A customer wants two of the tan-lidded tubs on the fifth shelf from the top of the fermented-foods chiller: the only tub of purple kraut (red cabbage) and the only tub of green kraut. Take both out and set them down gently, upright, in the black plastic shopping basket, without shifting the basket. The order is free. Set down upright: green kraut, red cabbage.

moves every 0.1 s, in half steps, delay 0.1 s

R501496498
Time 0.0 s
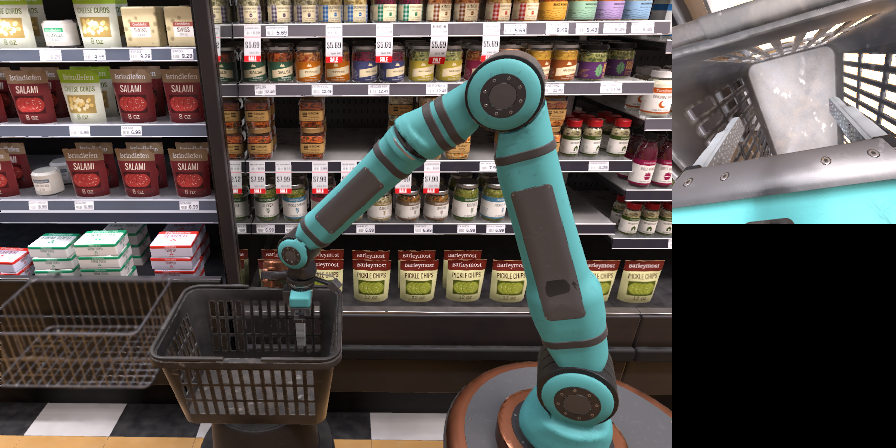C525 R471686488500600500497500400110

R495476493504498498500
R488446486509494495500
R481406479519486489500
R478378480527480485500
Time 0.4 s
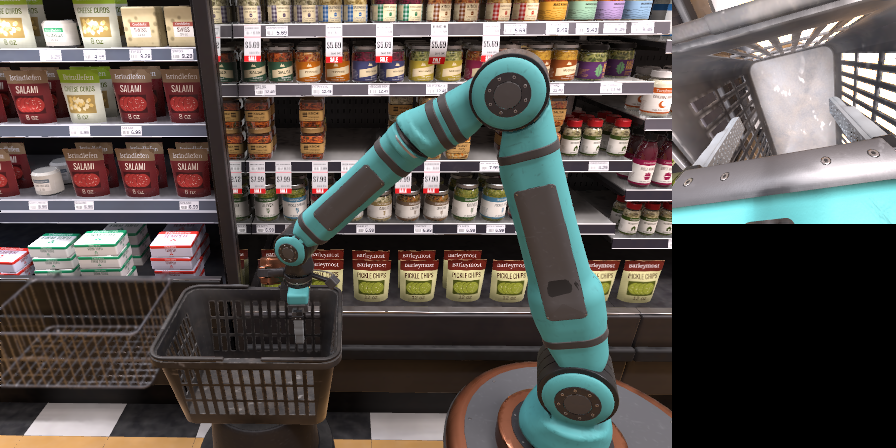C525 R470679486503600505500505400110

R482358496535474479500
R496352518540470475500
R516354548545466469500
R533364574546462465500
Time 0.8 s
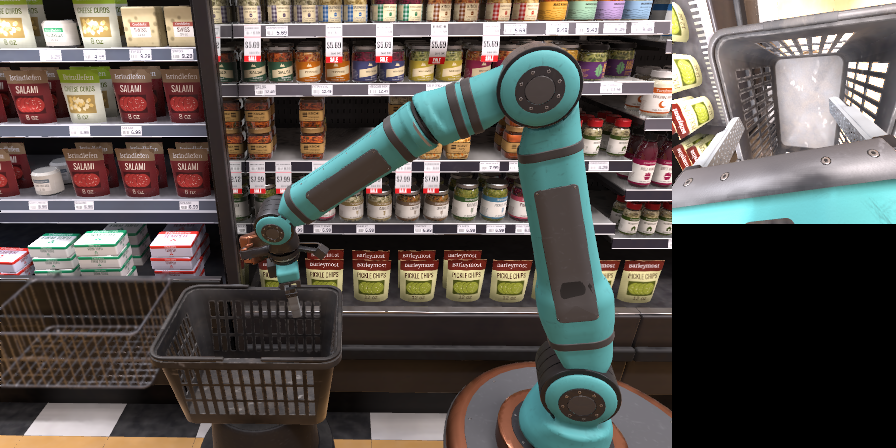C525 R468654488513595528520525405110

R548376597548460462500
R560390611547458460500
R566400619547458460500
R570406624545460459500
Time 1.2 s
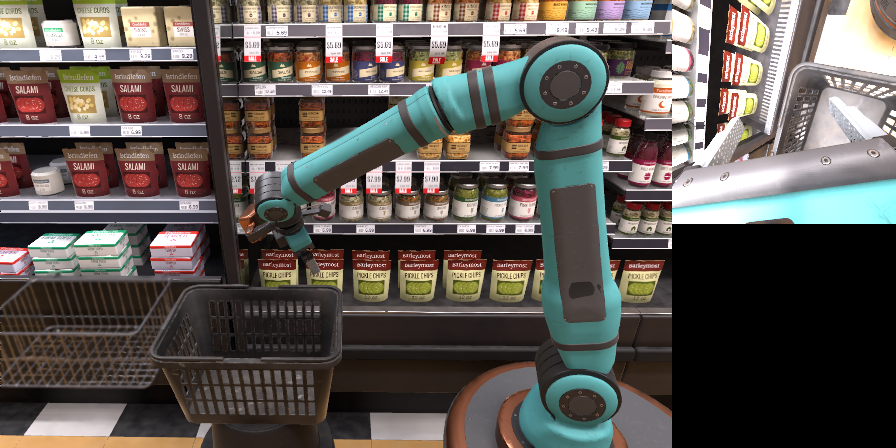C525 R477634506522579557549542423110

R572412626545460459500
R573416627544462461500
R574418625542462459500
R576420626542462459500
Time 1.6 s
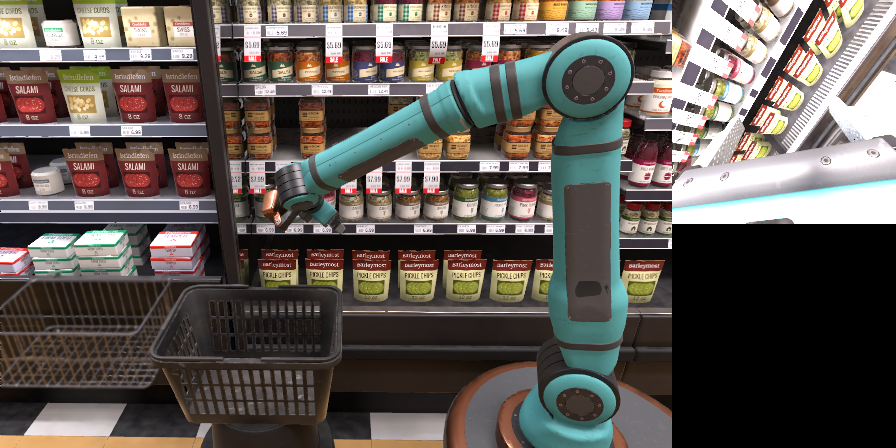C525 R489619528522555580574544449110

R574422625541462458500
R574422625541462458500
R571424623541462458500
R571424623541462458500
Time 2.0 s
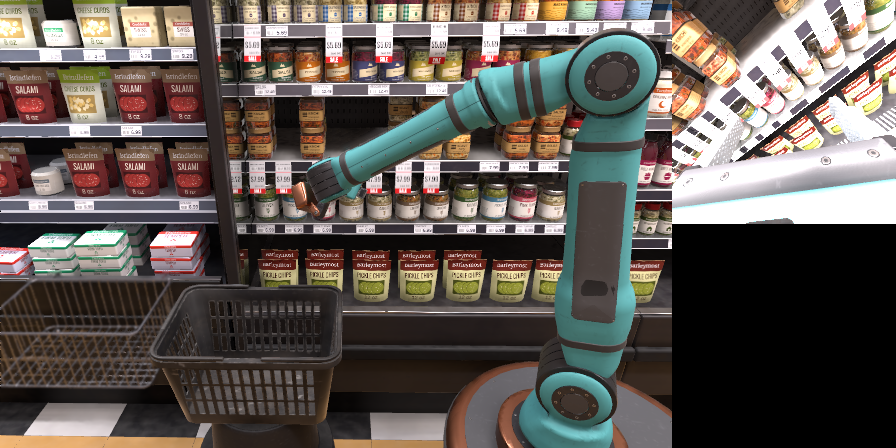C525 R501605550512530595592532478110

R571428617538464459500
R569428613535466459500
R561436600531470464500
R551448584526476467500
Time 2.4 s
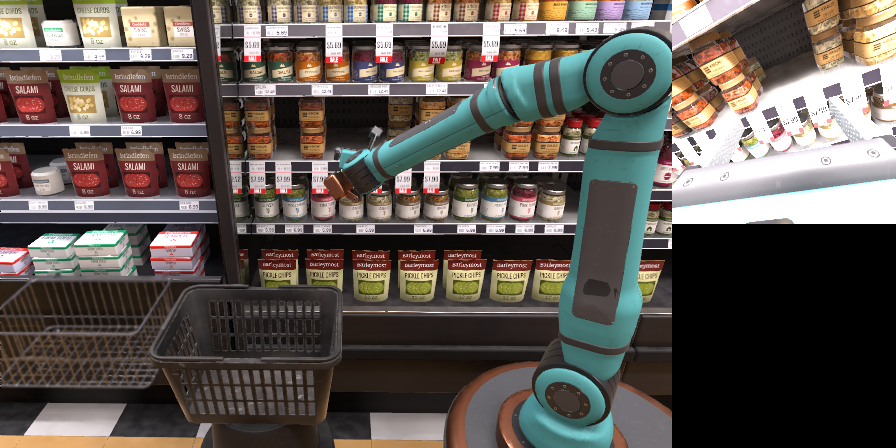C525 R512592570496507600599511503110

R537466557519484476500
R522482530
R511494509504496495500
R504498498
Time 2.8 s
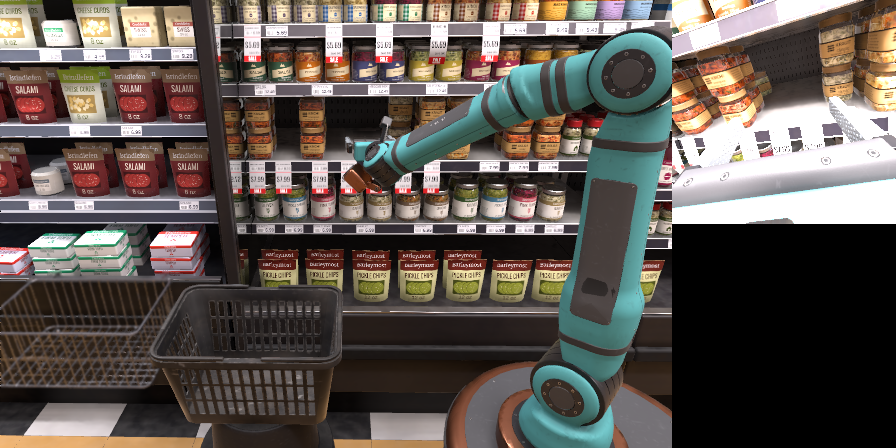C525 R516588578489500599599500511110

hold
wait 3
R504494498
hold
hold
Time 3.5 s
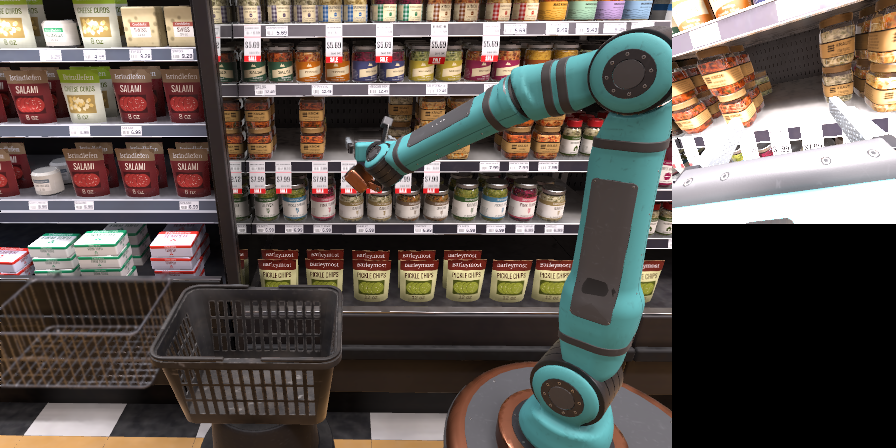C525 R517588578489500599599500511110

hold
R500496503502500501484
R497488526507502501500
R495480555514504501500
R490470589524508501500
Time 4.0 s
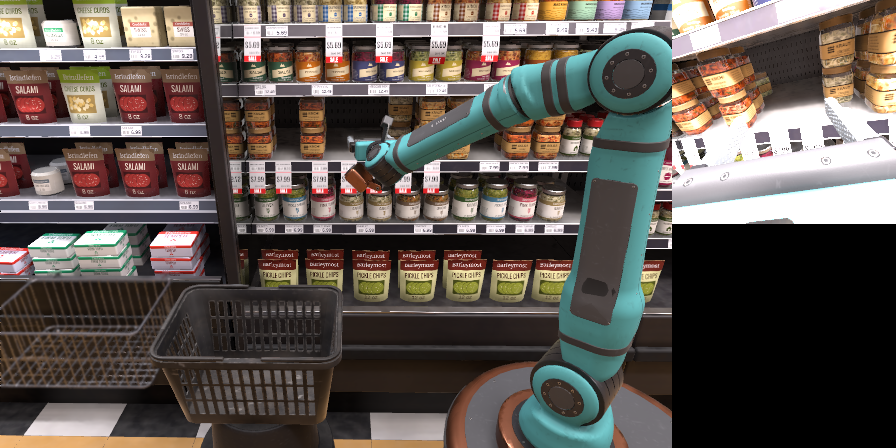C525 R516587580489498599599500511094

R489464611532508502500
R488456621536506503500
R490452622538506504500
R491446621539506503500
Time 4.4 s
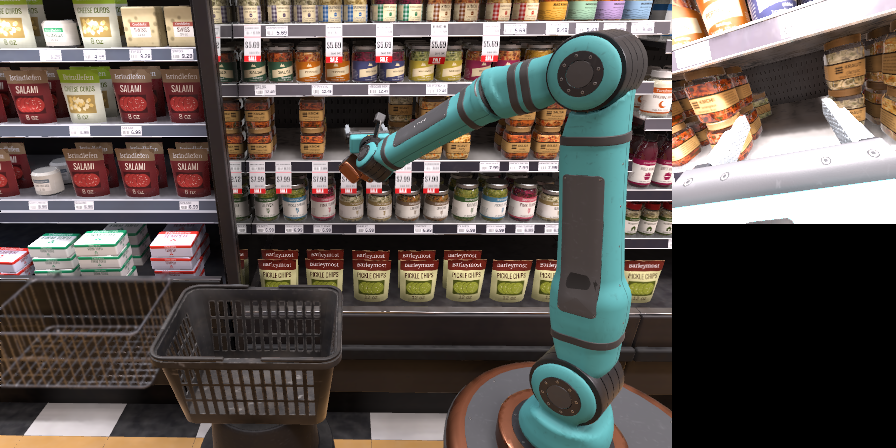C525 R514581600494480598600500507094

R492446619537506501500
R497444620533506500500
R502446616529508502500
R505454606522508502500
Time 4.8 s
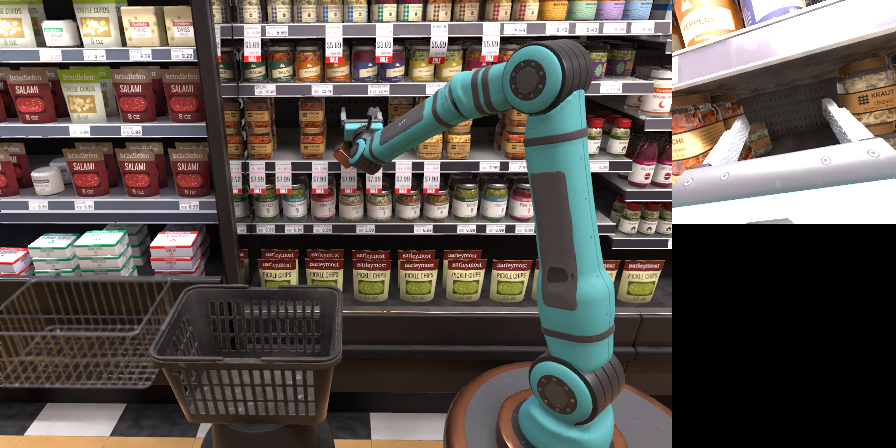C525 R513572621497460592600500503094

R507468597514506501500
R510484590508506503500
R513498590504506508500
R516510586500508510500
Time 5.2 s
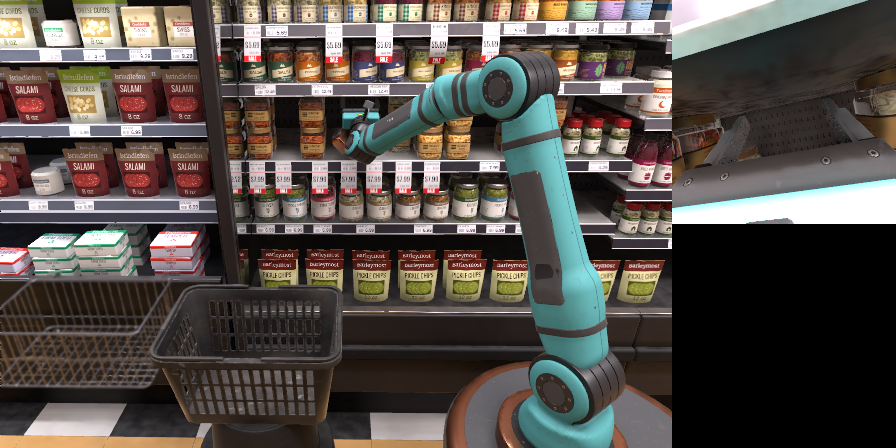C525 R514568639502453588600501498094

R518512583495508509500
R519512576488508503500
R521514573480510497500
R521518573475512496500
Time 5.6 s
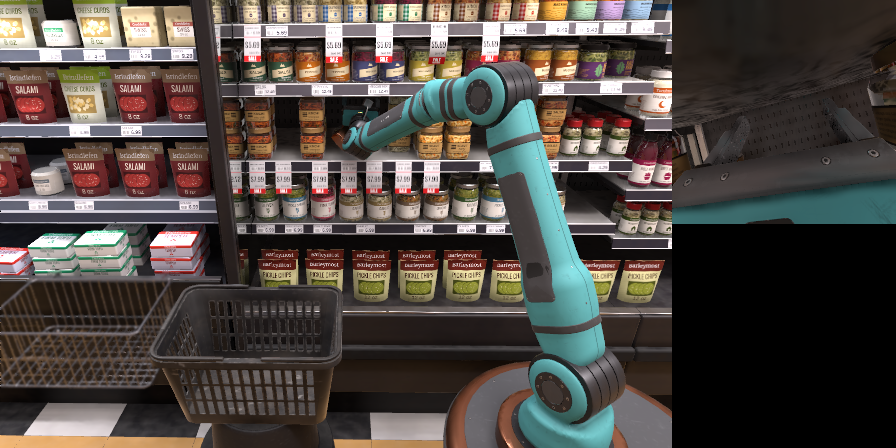C525 R516570654508457590600505493094

R524520575476516499500
R529520579482520504500
R535516581487524507500
R540510578492526507500
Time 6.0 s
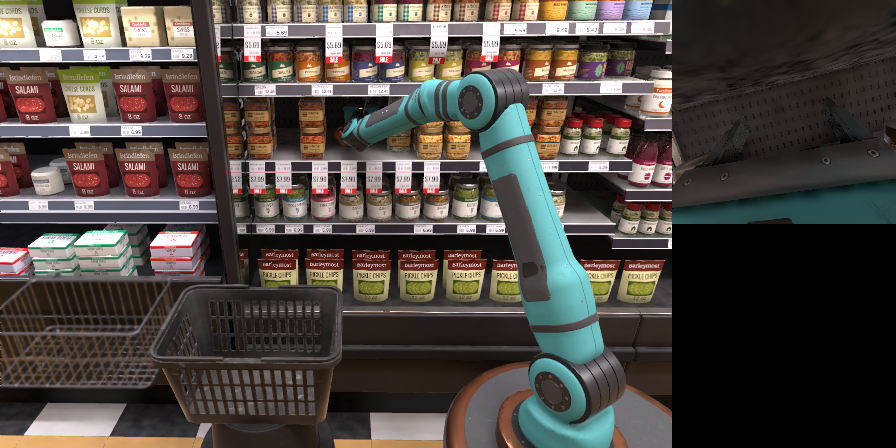C525 R520574668517469593598503483094

R547506570495528506500
R550504560496530505500
R553502549496532505500
R551500538498532503500
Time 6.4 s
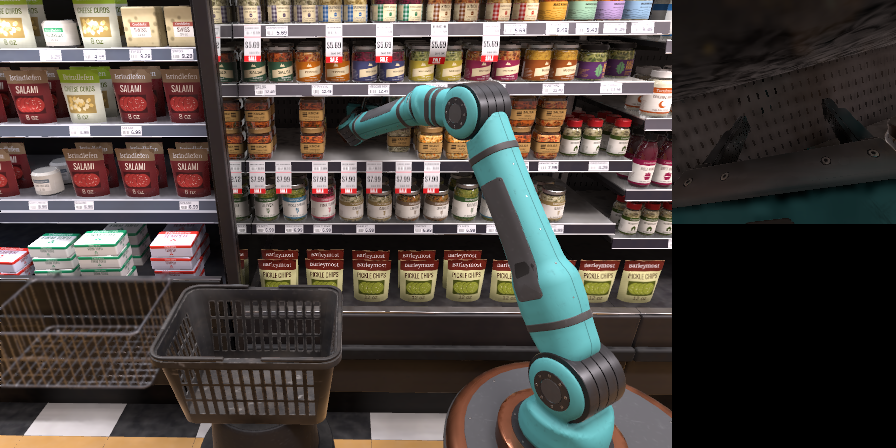C525 R528576680534473590594505466094

R552500528499532502500
R551500520499532502500
R550500514499532502500
R549500508499532502500
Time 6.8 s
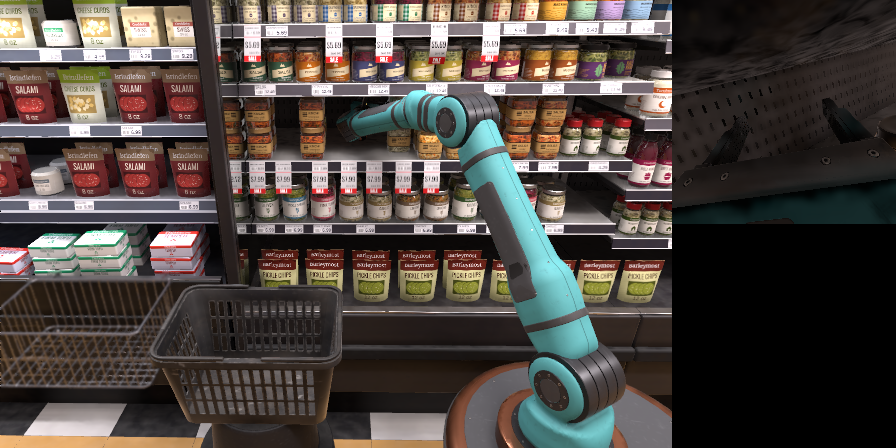C525 R537577686551475582585506448094

R547500504499532502500
R546500500499532502500
R541500497498532503500
R539500493500532503500
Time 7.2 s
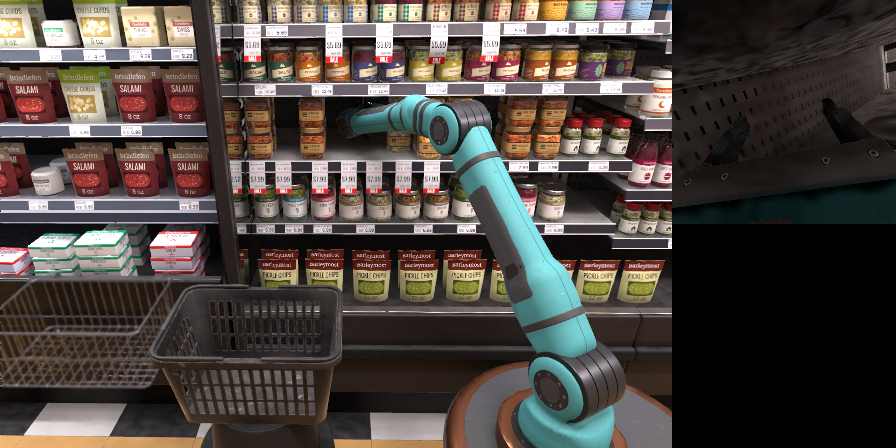C525 R545577687566476571574506433094

R534500489500532503500
R531500486500530503500
R526500487499526502500
hold
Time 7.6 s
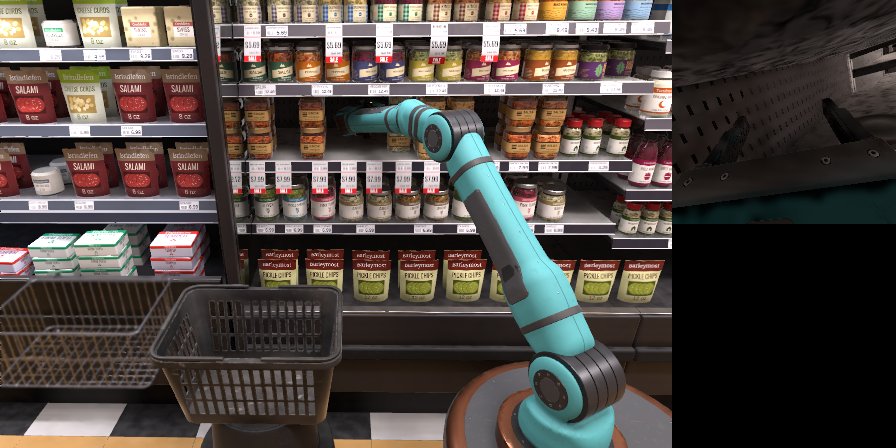C525 R550578686579478558560507420094

R509498495
R504496495502502501500
hold
hold
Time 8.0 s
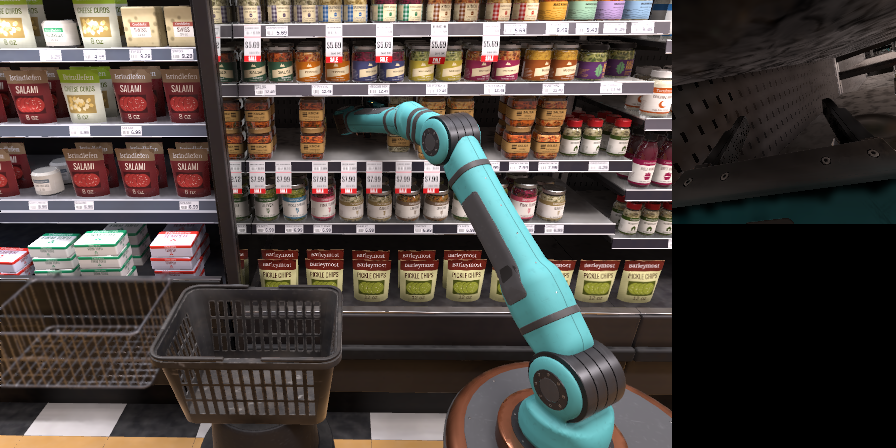C525 R552578685582478553556507417094

R506498489498510499497
R512496479497518500497
R516498470496528499500
R519496466497530500500
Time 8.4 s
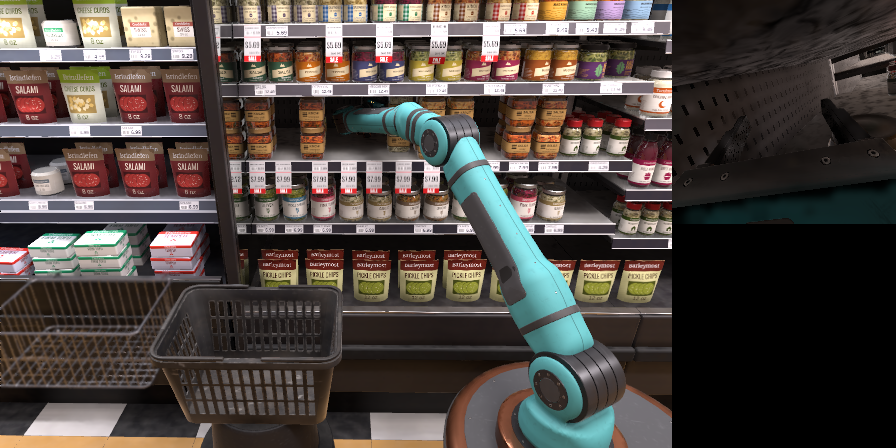C525 R553578683585478548551506414091

R519500464497532500500
R519500464496532502500
R519500459498532503500
R522502459499532504500
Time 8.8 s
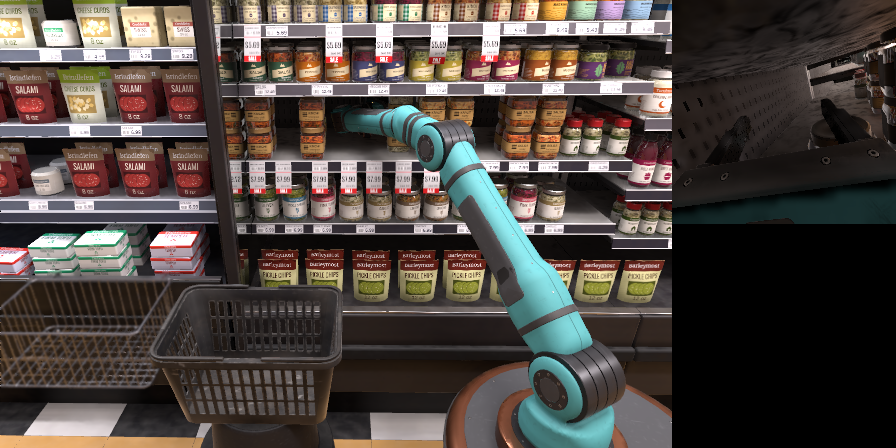C525 R556579677593480532533504406091

R525508456499530507500
R529510454498530509500
R533516452497526513500
R536522457496522518500
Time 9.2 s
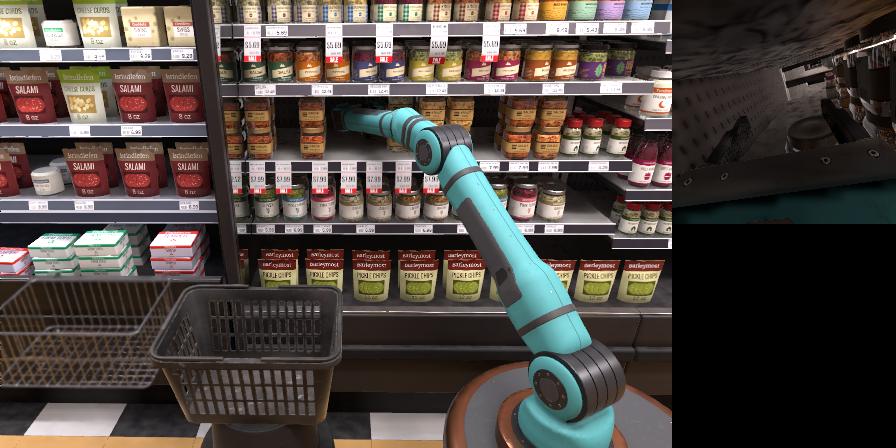C525 R560581670598484515516503401091

R536528470495516522500
R532528482494510523500
R523524493494506521500
R517518495495502516500
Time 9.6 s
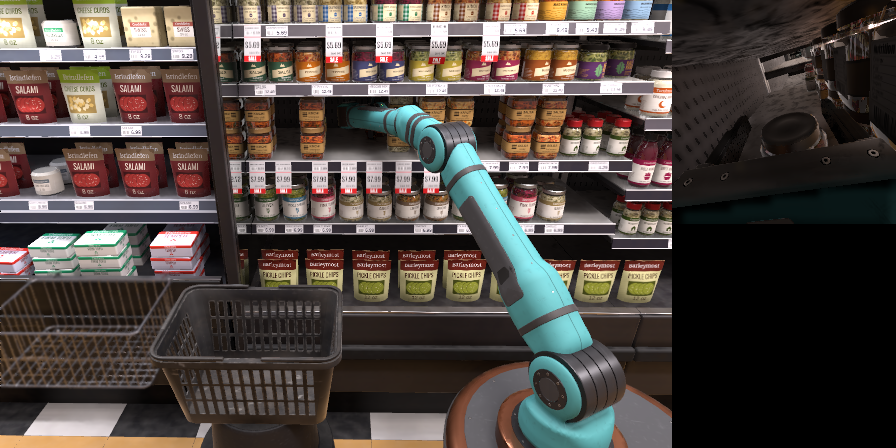C525 R566586665600496506506501400091

R512512497498500512500
R511510499498498509500
hold
R506500499499500504500
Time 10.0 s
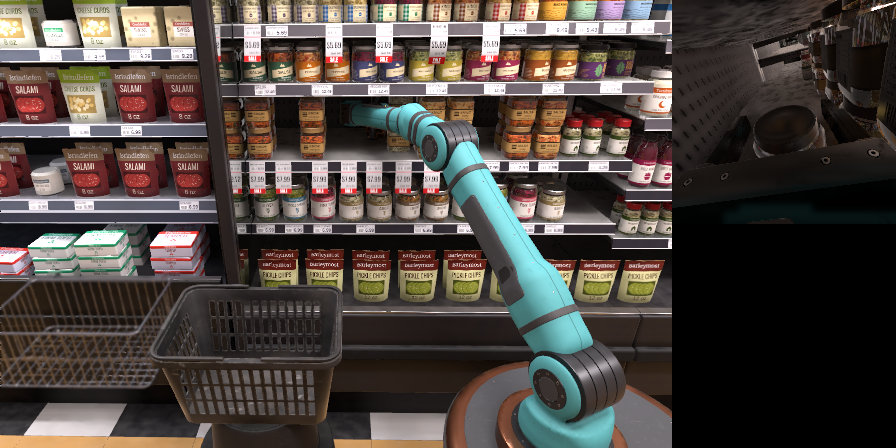C525 R568589665600503506506500400091

hold
R502496497502500501492
R502498497500500500500
R502498497500500500492
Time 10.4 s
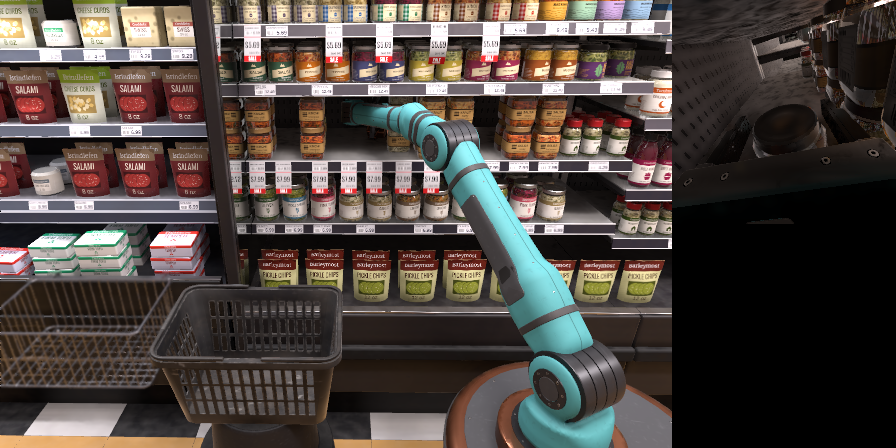C525 R568589665600505506506500400083

hold
R501496498500500500492
hold
hold
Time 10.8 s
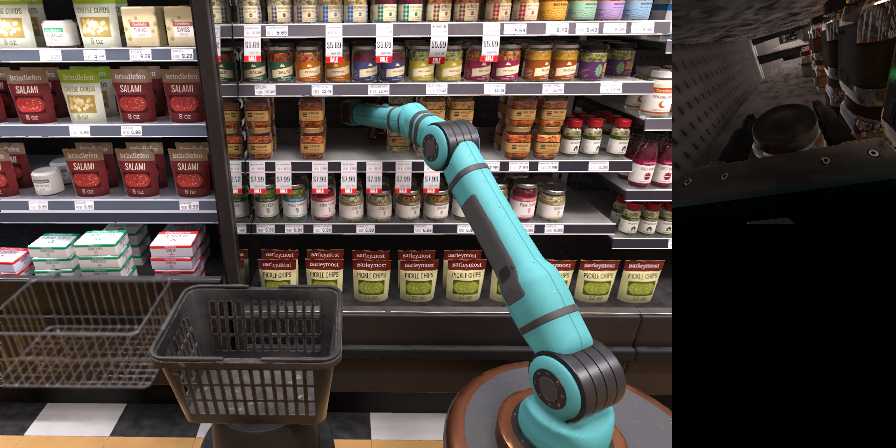C525 R568589665600504506506500400072

R502490497500500497500
R502484497501500496492
R502482497
R502484497502500497500
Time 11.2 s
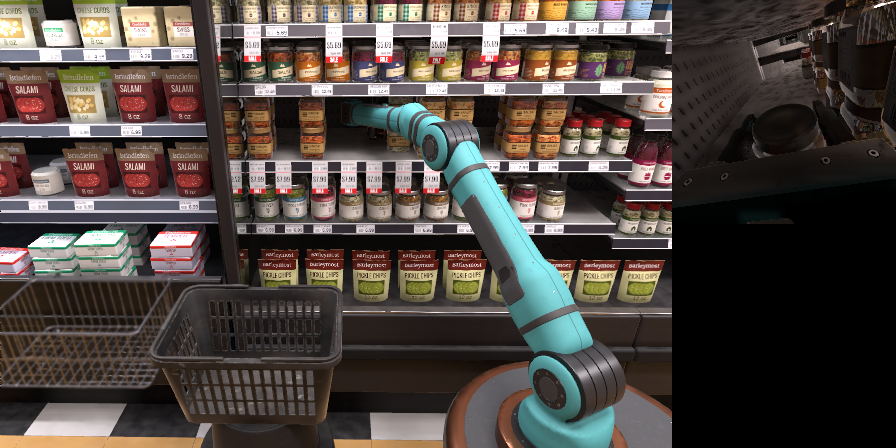C525 R568588665600503506506500400072

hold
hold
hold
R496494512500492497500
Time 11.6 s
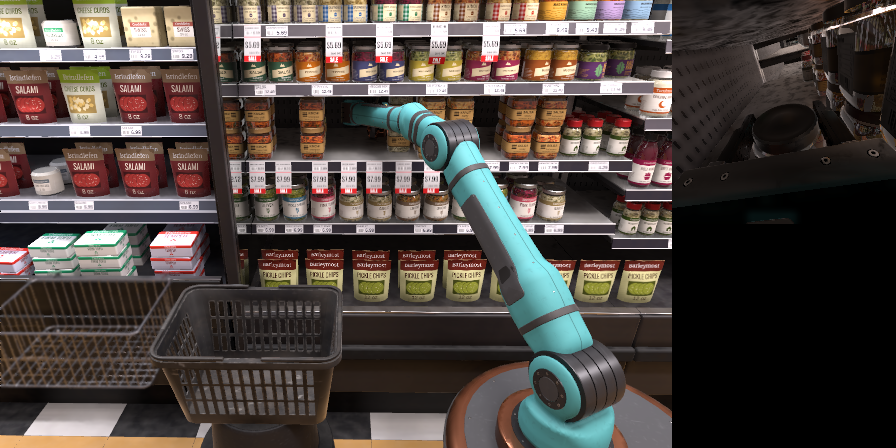C525 R568587665600502506506500400072

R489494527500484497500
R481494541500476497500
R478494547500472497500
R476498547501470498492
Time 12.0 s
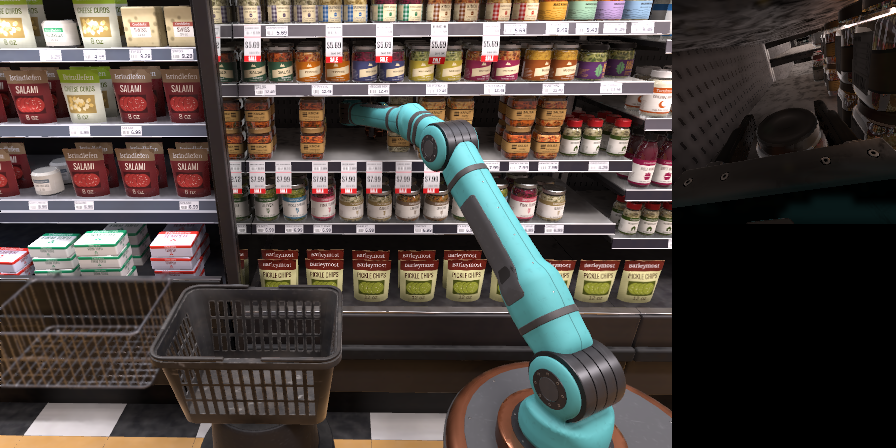C525 R565586671598500518518500402078

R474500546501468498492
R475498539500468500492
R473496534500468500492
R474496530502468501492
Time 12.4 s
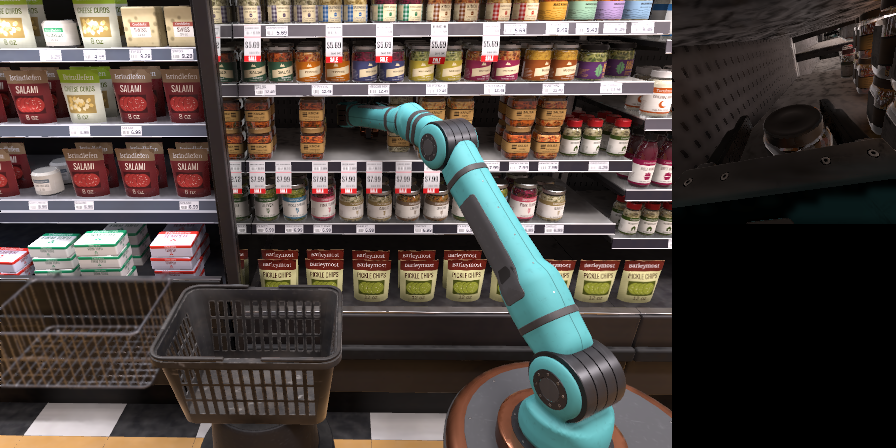C525 R560587679594500535535500406091

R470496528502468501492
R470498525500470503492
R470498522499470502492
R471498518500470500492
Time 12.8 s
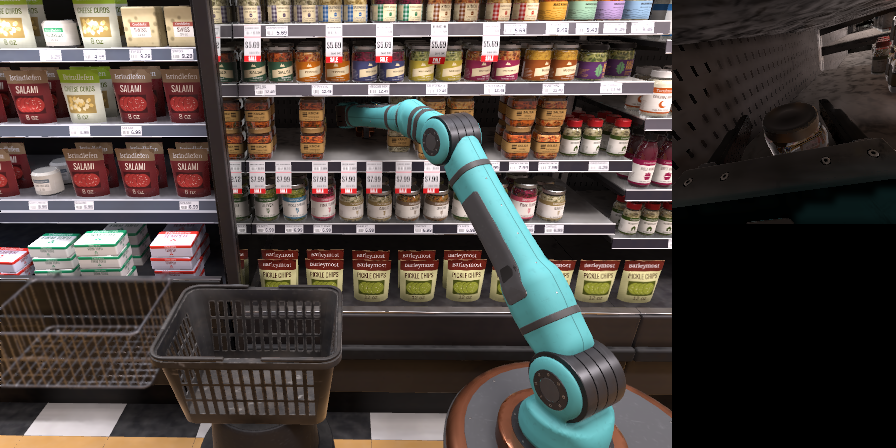C525 R555587684586500552552500414090

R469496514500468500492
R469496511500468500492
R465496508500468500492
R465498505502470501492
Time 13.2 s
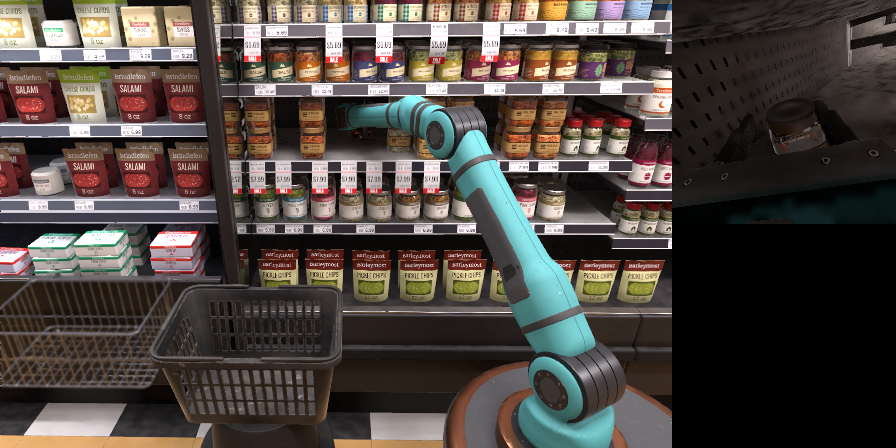C525 R549587686574500567567500426072

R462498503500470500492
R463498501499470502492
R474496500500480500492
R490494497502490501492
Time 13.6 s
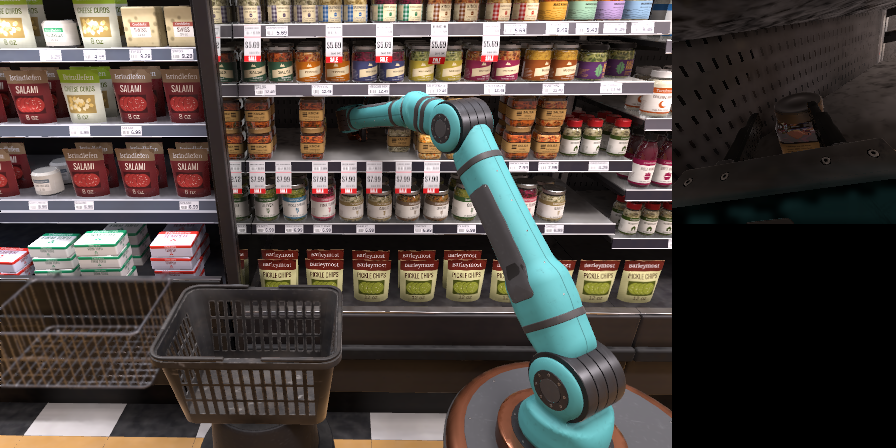C525 R542587687562500578578500438056

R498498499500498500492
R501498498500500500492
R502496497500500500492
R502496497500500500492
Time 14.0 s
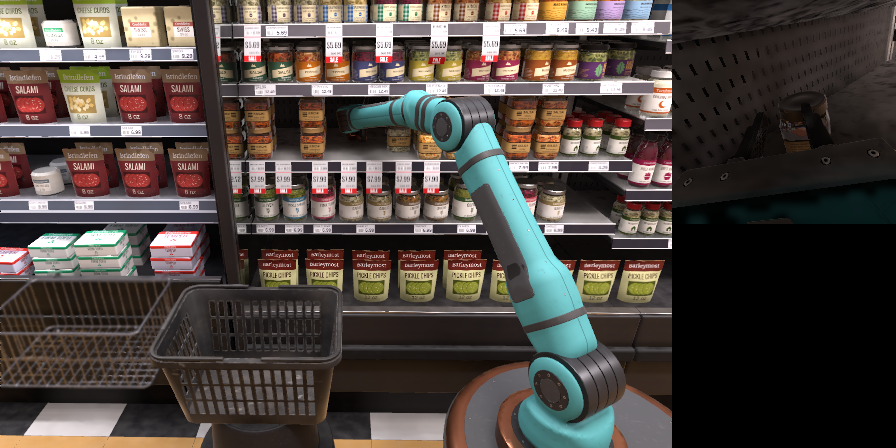C525 R542587687561500579579500439040

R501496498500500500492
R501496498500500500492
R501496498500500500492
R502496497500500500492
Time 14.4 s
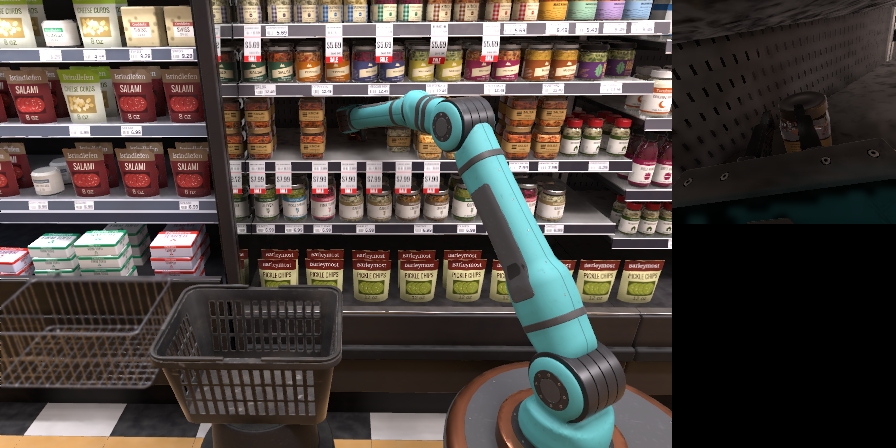C525 R542587687561500579579500439024

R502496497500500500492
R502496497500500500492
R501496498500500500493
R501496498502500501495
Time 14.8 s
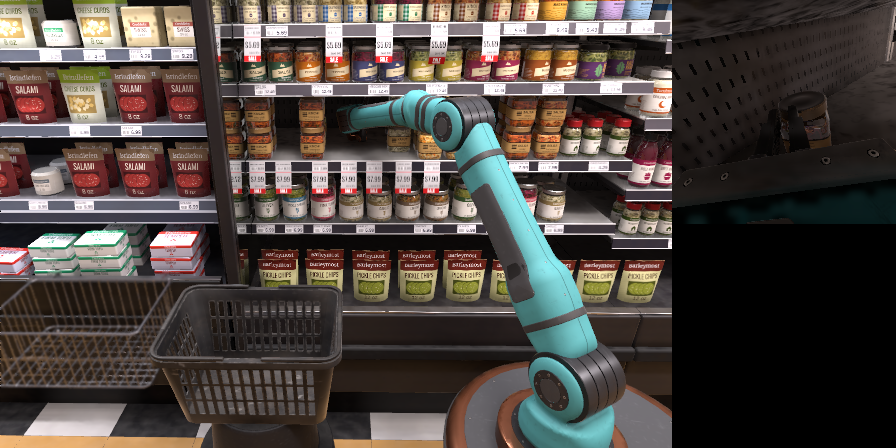C525 R542587687561500579579500439008

R501496498502500501497
R502496497500500500540
R505496494500504500540
R504496488500508500540
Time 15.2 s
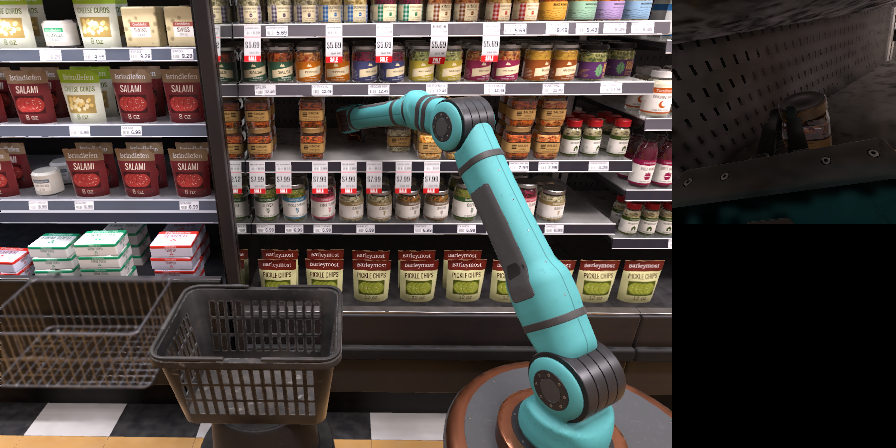C525 R542587687562500579579500438030

R507498485500510500540
R510498485498510499540
R514498486499512502540
R517498488499512502524
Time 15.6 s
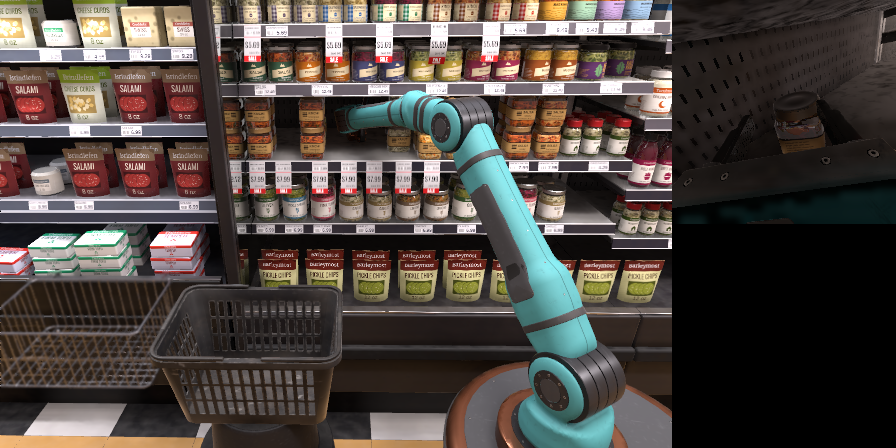C525 R543587684566500575575500434100

R516500490499512502500
R518498494500512500500
R519498502500514500500
R523498516499516502500
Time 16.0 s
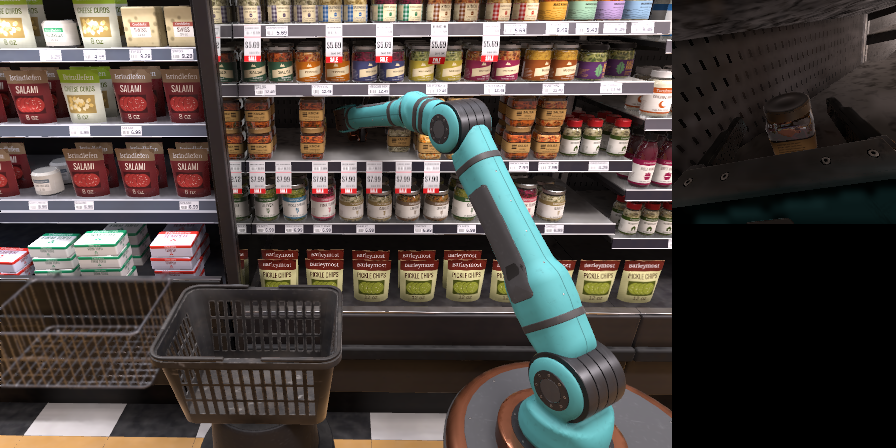C525 R546587684572501570570500428104

R529500525499516502500
R533500529499516502500
R534500527499516502500
R537500527499518502500
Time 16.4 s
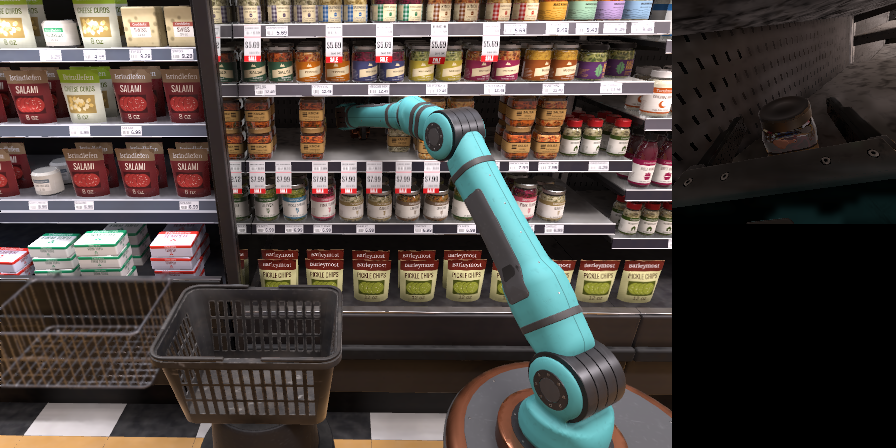C525 R551588689578503562562499422104

R535500523500516503500
R535500520500512503500
R528498512500508500500
R524496511500506500500
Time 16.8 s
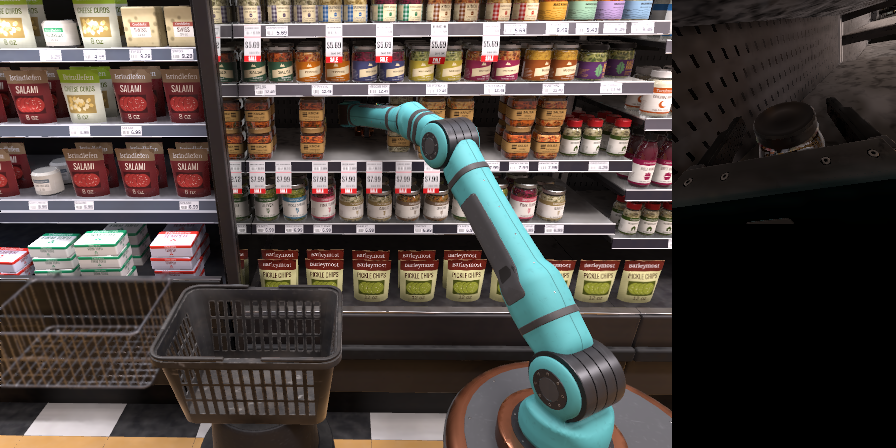C525 R556589693583504556556500417104

R515498507
hold
R504498498
R502496497500500500492
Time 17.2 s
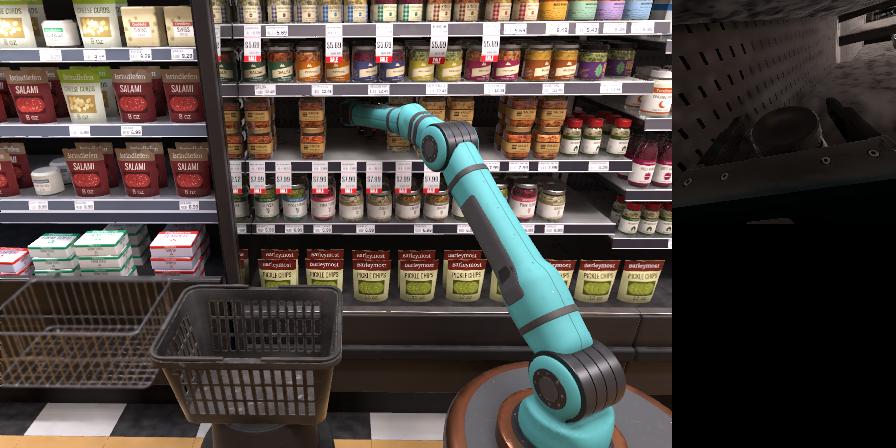C525 R558589694584504554554500416104

hold
R504496498500500500492
hold
R502496497500500500492
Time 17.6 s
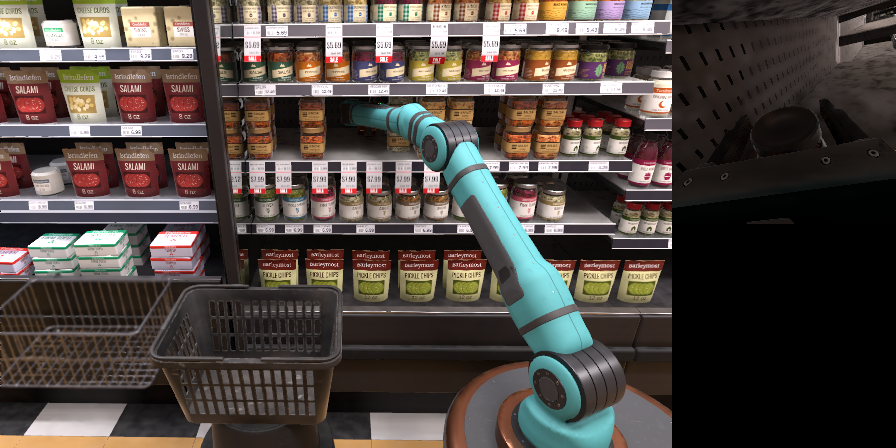C525 R558589694584504554554500416088

hold
R501496498500500500492
hold
R501498498500500500492
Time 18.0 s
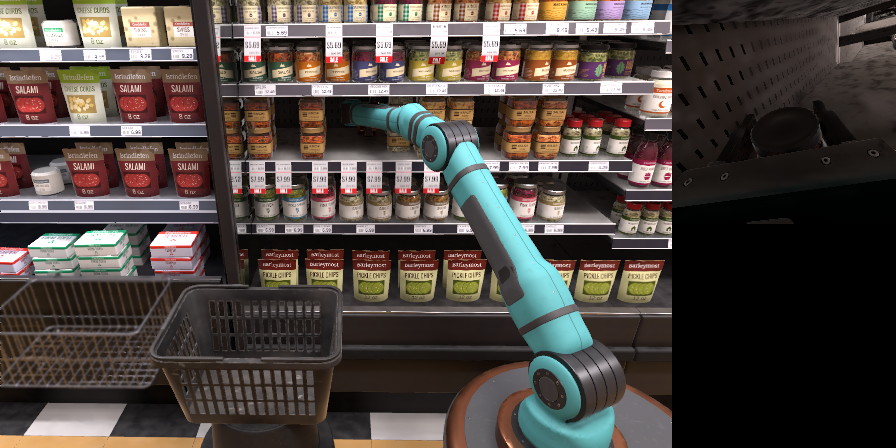C525 R558589694584504554554500416072

hold
R502498497500500500492
R502492497501500498500
R502486497502500497500
R502484497504500495500
R502484497
